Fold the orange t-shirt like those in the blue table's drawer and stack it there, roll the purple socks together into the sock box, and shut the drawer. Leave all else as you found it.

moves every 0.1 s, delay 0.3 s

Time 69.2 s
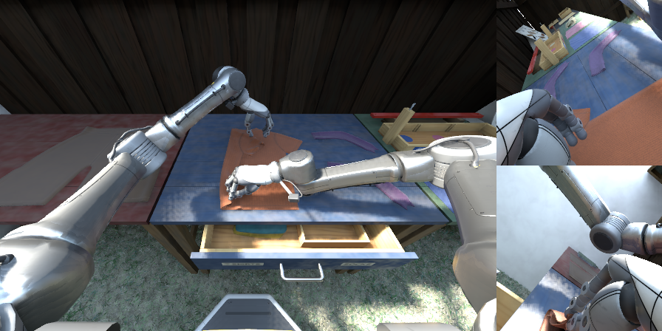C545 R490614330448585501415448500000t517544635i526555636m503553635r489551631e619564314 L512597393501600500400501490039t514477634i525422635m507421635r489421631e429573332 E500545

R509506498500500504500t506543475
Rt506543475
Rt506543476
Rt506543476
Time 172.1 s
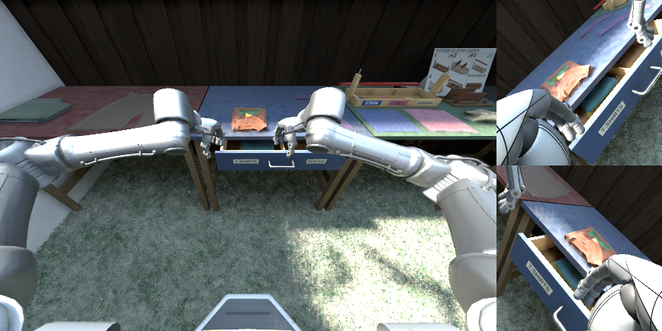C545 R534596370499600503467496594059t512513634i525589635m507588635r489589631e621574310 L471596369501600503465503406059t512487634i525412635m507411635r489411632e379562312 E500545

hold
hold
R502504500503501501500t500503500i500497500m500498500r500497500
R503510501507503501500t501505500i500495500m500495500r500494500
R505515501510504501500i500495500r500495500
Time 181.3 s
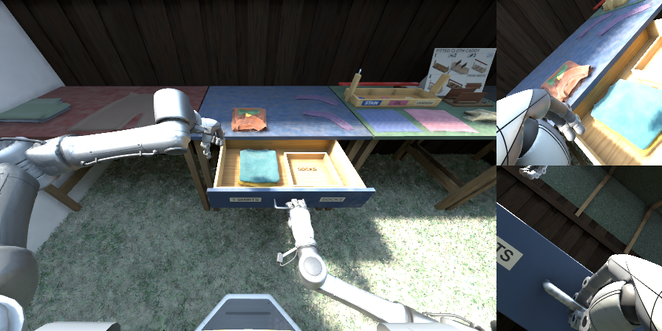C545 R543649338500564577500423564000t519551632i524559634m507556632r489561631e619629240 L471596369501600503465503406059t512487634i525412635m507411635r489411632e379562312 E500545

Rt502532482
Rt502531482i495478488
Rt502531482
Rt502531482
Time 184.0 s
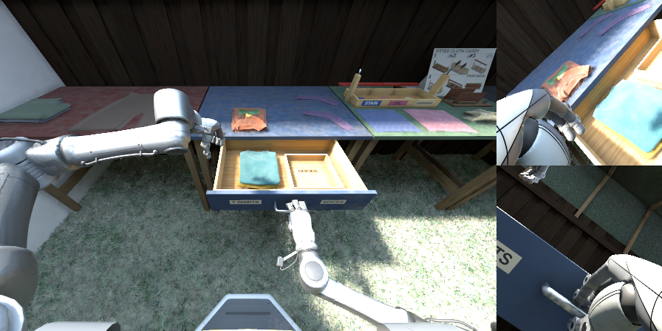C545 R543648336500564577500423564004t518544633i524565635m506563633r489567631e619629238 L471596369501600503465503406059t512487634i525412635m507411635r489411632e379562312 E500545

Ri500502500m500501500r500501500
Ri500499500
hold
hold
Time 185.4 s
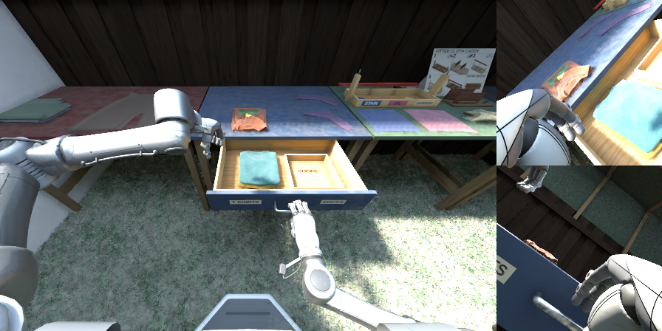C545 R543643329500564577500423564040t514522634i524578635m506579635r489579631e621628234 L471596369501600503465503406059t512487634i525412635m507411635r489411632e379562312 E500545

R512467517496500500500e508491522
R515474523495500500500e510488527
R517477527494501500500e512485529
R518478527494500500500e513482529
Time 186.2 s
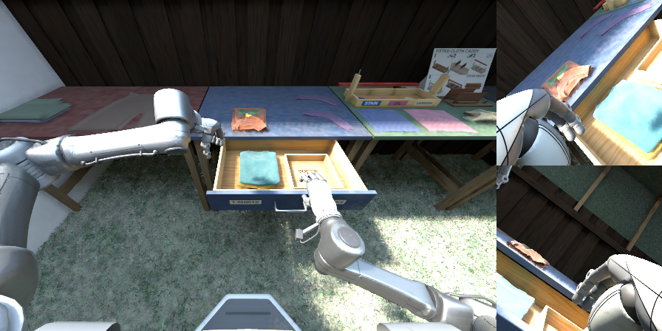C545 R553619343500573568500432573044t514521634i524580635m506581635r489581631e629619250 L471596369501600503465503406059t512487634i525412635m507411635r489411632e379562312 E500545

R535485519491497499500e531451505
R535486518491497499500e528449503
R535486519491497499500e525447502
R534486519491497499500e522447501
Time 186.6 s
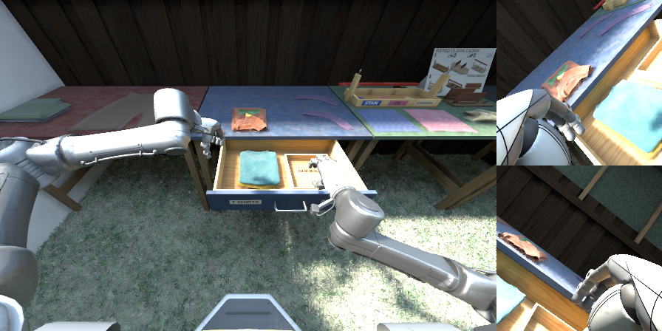C545 R561612352499579561499439579044t514521634i524580635m506581635r489581631e638605258 L471596369501600503465503406059t512487634i525412635m507411635r489411632e379562312 E500545

R534486519491497499500e518447501
R534485519491497499500
R534485519491497499500
R534486519490497499500
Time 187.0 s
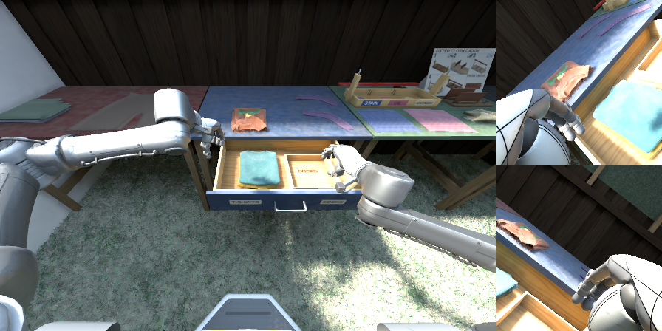C545 R576608360498587550494450587044t514521634i524580635m506581635r489581631e649584258 L471596369501600503465503406059t512487634i525412635m507411635r489411632e379562312 E500545

R534486519490497499500
R534485519491497499500
R534485519491497499500
R532486517492497499500
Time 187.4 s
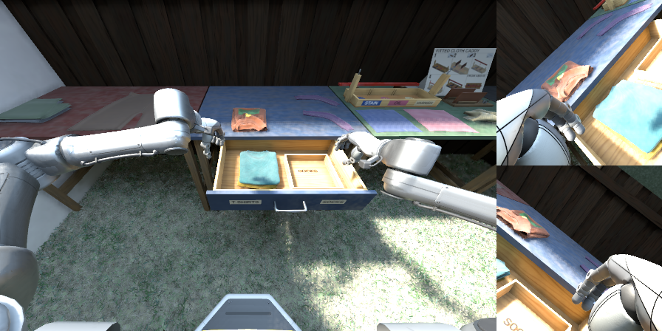C545 R592602369497594535489465593044t514521634i524580635m506581635r489581631e654563259 L471596369501600503465503406059t512487634i525412635m507411635r489411632e379562312 E500545

R520490510495498500500
R507495503498500500500
hold
hold
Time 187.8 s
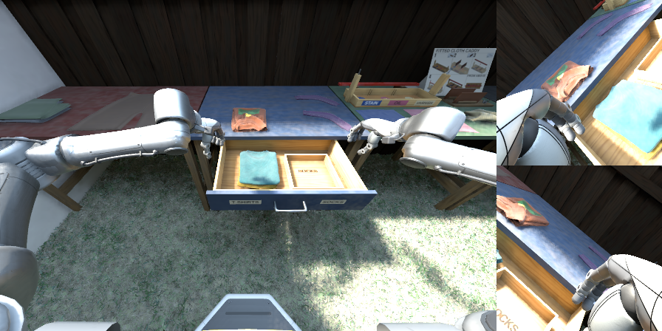C545 R606597376497597522484477596044t514521634i524580635m506581635r489581631e653549262 L471596369501600503465503406059t512487634i525412635m507411635r489411632e379562312 E500545

hold
hold
R498499499
R497499499
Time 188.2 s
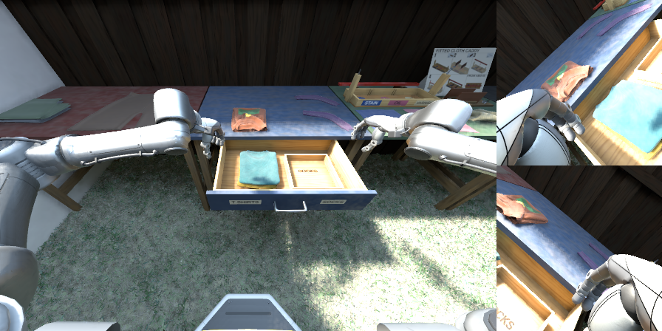C545 R608596377496598520484479596044t514521634i524580635m506581635r489581631e653547262 L471596369501600503465503406059t512487634i525412635m507411635r489411632e379562312 E500545

hold
hold
hold
B502500500
B509500500
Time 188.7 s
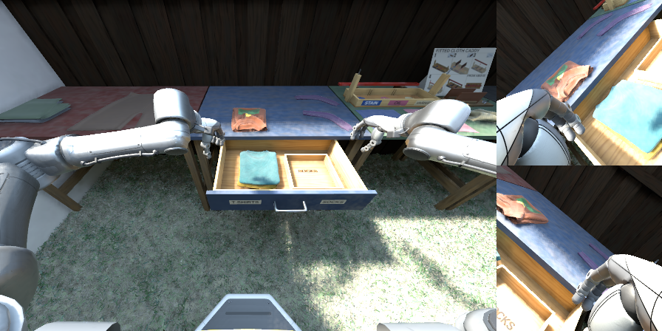C545 R607596377496598521484479596044t514521634i524580635m506581635r489581631e653548262 L471596369501600503465503406059t512487634i525412635m507411635r489411632e379562312 E500545

B519499500
B529498499
B538497499
B545497499
B551497499
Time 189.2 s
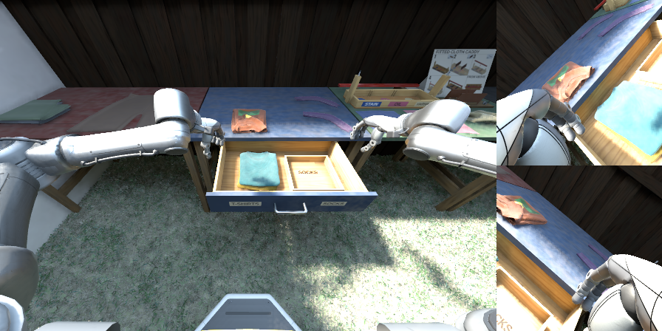C545 R607595378496598521484479596044t514521634i524580635m506581635r489581631e653548264 L471595370501600504465504406059t512487634i525412635m507411635r489411632e379562313 E500545

B555497499
B557497499
B557497499
B555497499
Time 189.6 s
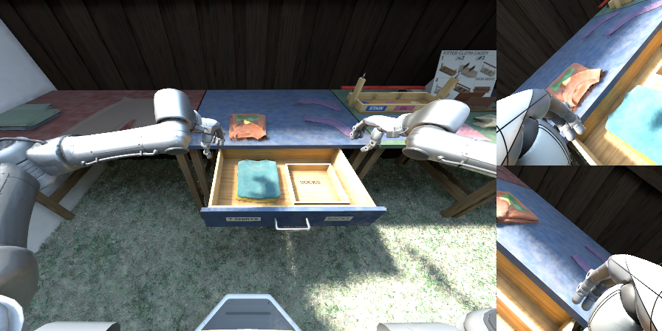C545 R607596378496598521484479596044t514521634i524580635m506581635r489581631e653548266 L471596369501600503465503406059t512487634i525412635m507411635r489411632e379562315 E500545

B551497500
B545497500
B537498499
B528498499
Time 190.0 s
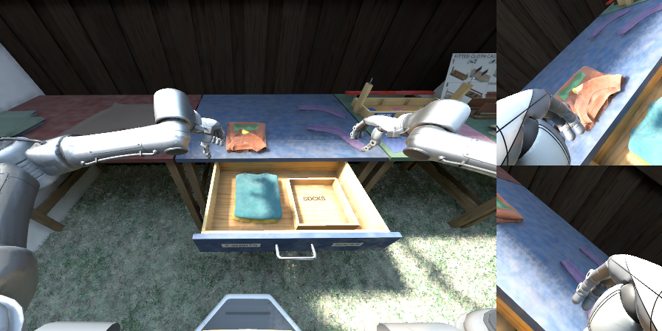C545 R607596377496598520484479596044t514521634i524580635m506581635r489581631e653548262 L471596369501600503465503406059t512487634i525412635m507411635r489411632e379562311 E500545

B519499500
hold
hold
hold
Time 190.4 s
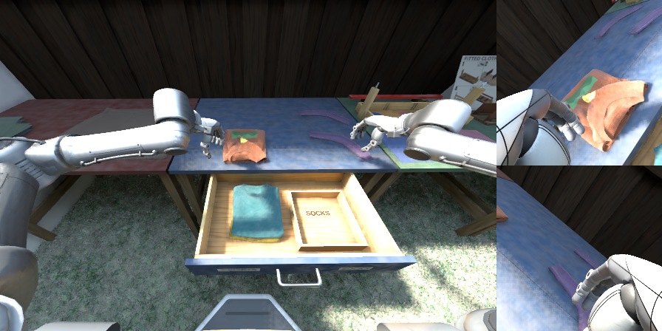C545 R607596377496598520484479596044t514521634i524580635m506581635r489581631e653547261 L471596368501600503465503406059t512487634i525412635m507411635r489411632e379562311 E500545

hold
hold
L504502510499498500500t500498500i500501500m500501500r500501500
L508503519498497500500t501495500i500505500m500505500r500505500
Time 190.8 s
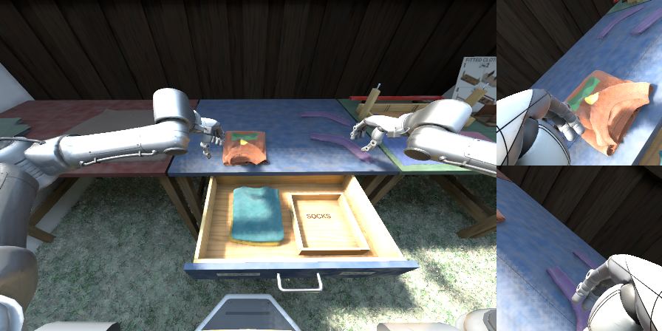C545 R607595377496598521484479596044t514521634i524580635m506581635r489581631e653548262 L471595369501600503465504406059t512487634i525412635m507411635r489411632e379562312 E500545

L512505526497495501500
L514506530497494501500t500499500i500501500m500501500r500505500
L516507535497494501500t500491500i500504500m500502500
L517507538497494500500t500500501i500501500
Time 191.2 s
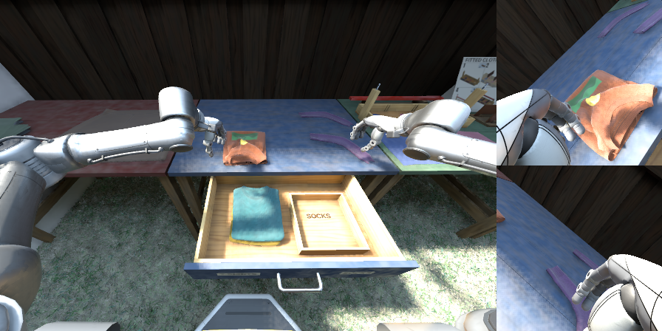C545 R607596377496598521484479596044t514521634i524580635m506581635r489581631e653548263 L473596373501600502467502405056t513486634i525413635m507413635r489412632e382562314 E500545

L519507540496493500500t500497500i500502500
L519508541496492501500t500502500
L520508542497492501500e546496521
L519508542497492501500
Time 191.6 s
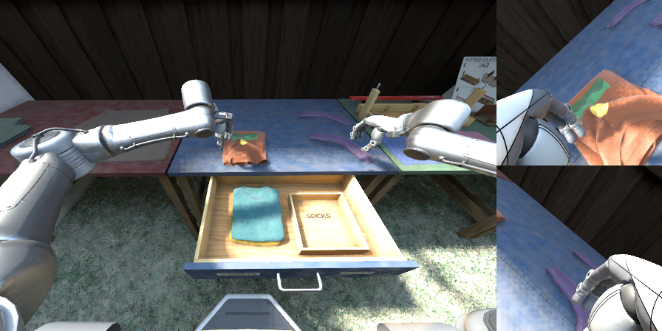C545 R607596377497598521484479596044t514521634i524580635m506581635r489581631e653548262 L479599385500600496474496403048t514480634i525417635m507416635r489417632e395563323 E500545

L518507541497493501500
L518507539497493501500
L516506537498493501500
L515506534498494500500
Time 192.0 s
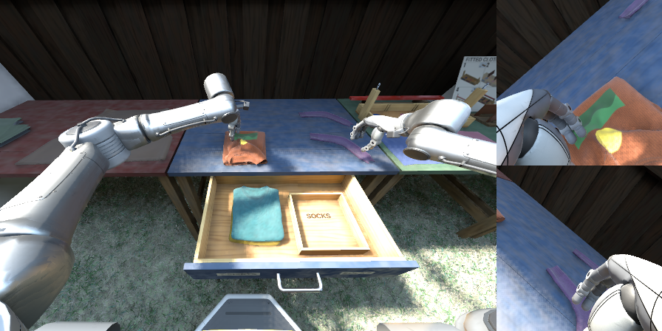C545 R607596377497598521484479596044t514521634i524580635m506581635r489581631e653548262 L488603404499599488486488402047t513481634i525418635m506417635r489417632e413562331 E500545

L513505529499495500500
L510504523500495501500
L505501513501497501500
L501499504
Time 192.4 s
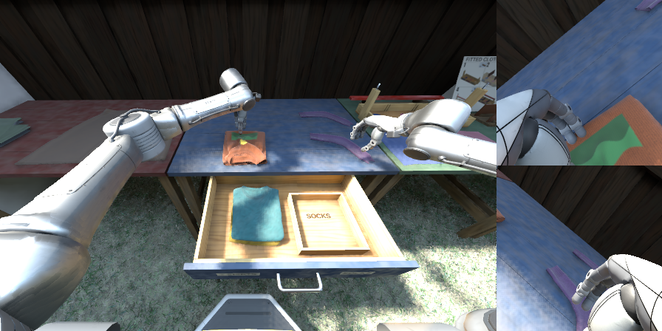C545 R607596377497598521484479596044t514521634i524580635m506581635r489581631e653548262 L494606418499598482495482402047t513481634i525418635m506417635r489417632e435559336 E500545

hold
hold
hold
hold
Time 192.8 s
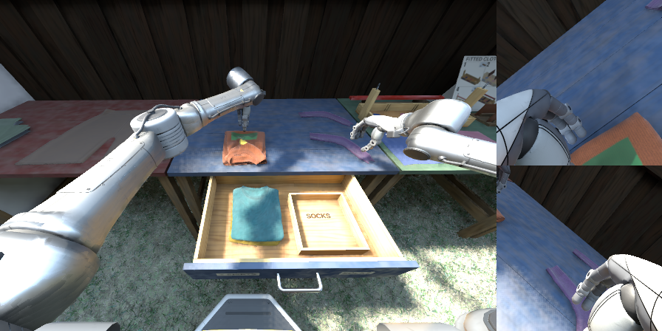C545 R607596377496598521484479596044t514521634i524580635m506581635r489581631e653548262 L498608426500598480500480402047t513481634i525418635m507417635r489417632e448558336 E500545

hold
L498499498
hold
hold
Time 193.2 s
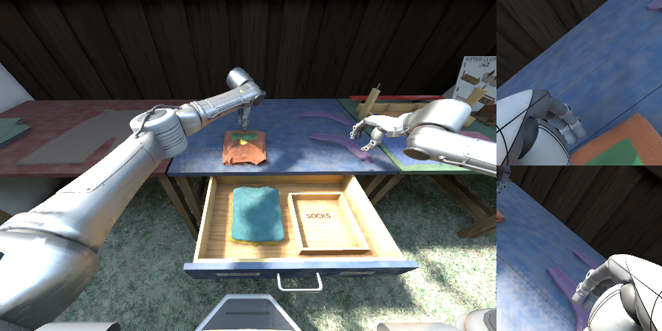C545 R607596377496598521484479596044t514521634i524580635m506581635r489581631e653548262 L498608426500598481500481402047t513481634i525418635m507417635r489417632e448558336 E500545

hold
L499506500
L499513501
L499516501
L499515501
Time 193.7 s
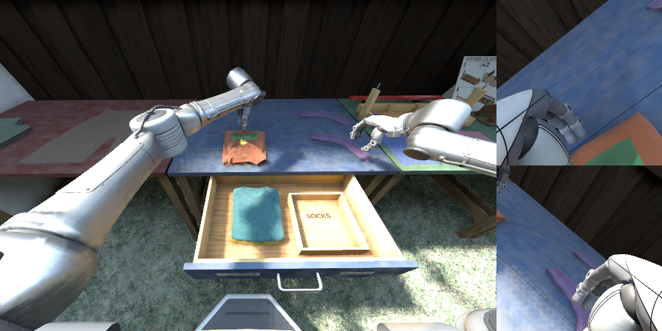C545 R607596377496598521484479596044t514521634i524580635m506581635r489581631e653548262 L498608426500598481500481402047t513481634i525418635m507417635r489417632e447558336 E500545

L499512500
L498509498
L499507497
L499507497
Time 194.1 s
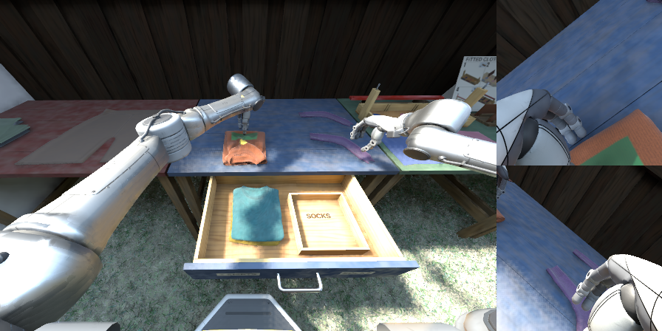C545 R607596377496598521484479596044t514521634i524580635m506581635r489581631e653548262 L498614427500598481500481402047t513481634i525418635m507417635r489417632e450561335 E500545

L499508497
L499507498
hold
hold
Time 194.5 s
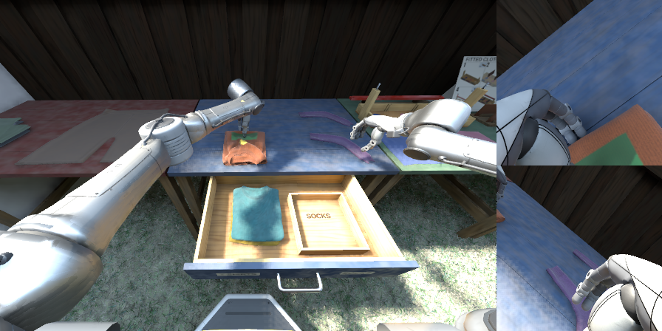C545 R607596377496598521484479596044t514521634i524580635m506581635r489581631e653548262 L498618427500598481500481402047t513481634i525418635m507417635r489417632e450563335 E500545

hold
L499500497t500499500r500503500
Lt500494499i500503500m500502500r500506500
Lt501487498i500507499m500504499
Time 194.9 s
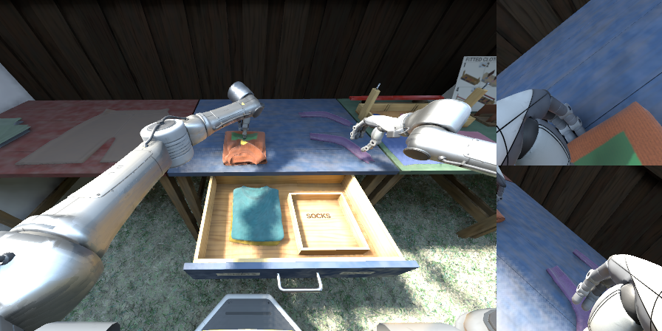C545 R607596377496598521484479596044t514521634i524580635m506581635r489581631e653548262 L498620427500598481500481402047t513481634i525418635m506417635r489417632e451564335 E500545

Lt501480496i499511498m500506498
Lt502472492i499516497m500509498r500503500
Lt501479494m500508499r500504500
L499499497t500488497i500508499m500507500r500505500
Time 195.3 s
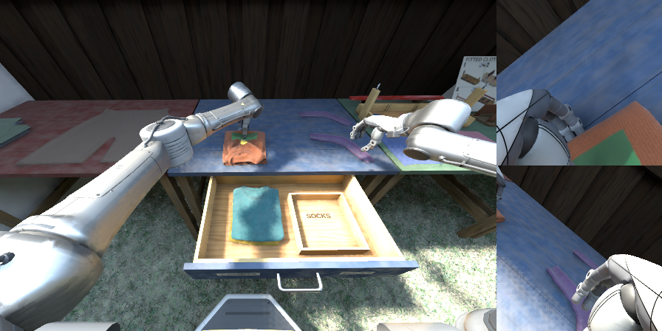C545 R607596377496598521484479596044t514521634i524580635m506581635r489581631e653548262 L498620427500598481500481402040t514476633i525421635m506419635r489422632e450564335 E500545

Lt498501501i500502500r500506500
Lt498504502i500500501
Lt497510504i500497502m500499501r500501500
L499499497t497515504i501493502m500497501r500497500
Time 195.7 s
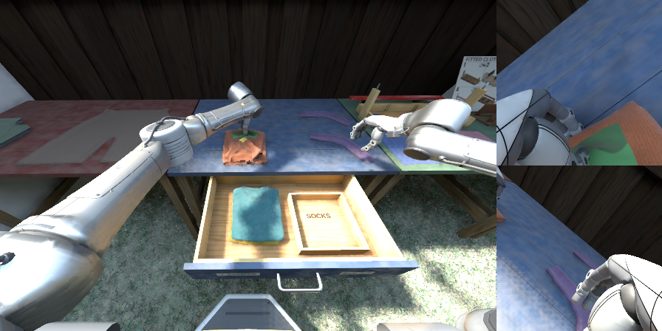C545 R607596377496598521484479596044t514521634i524580635m506581635r489581631e653548262 L498620427500598481500481402004t519453628i524435633m506429633r489427632e450564335 E500545

Lt497516504i501492502m500496502r500496500
Lm500497501
hold
Lt500500501i500500501m500502500r500501500
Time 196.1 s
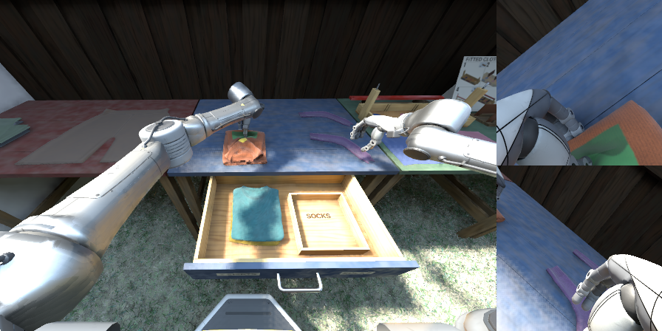C545 R607596377496598521484479596044t514521634i524580635m506581635r489581631e653548262 L498620427500598481500481402015t517462632i524432635m506429634r489429632e450564335 E500545

Li500501500m500502500
Lt501496500i500503500m500503500r500504500
L499500497t501493499i500505499r500505500
Lt501484496i499509498m500504499r500507500
Lt502480494i499512497m500506498
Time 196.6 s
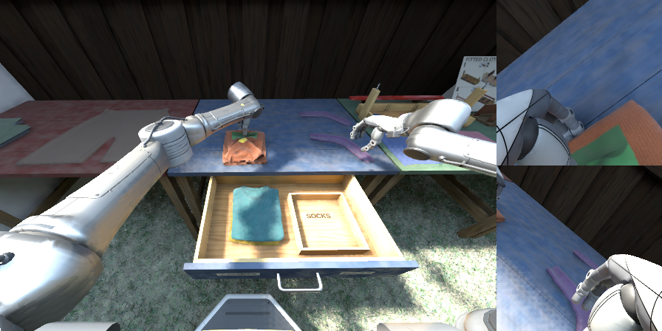C545 R607596377496598521484479596044t514521634i524580635m506581635r489581631e653548262 L498620427500598481500481402028t515472634i525428636m506427635r489427632e450564335 E500545

Lt501488496i499507498m500504498r500504500
Lt500494498i500504499m500503499r500503500
Lt499498499r500503500
L499499497t500491497i499506498m500503500
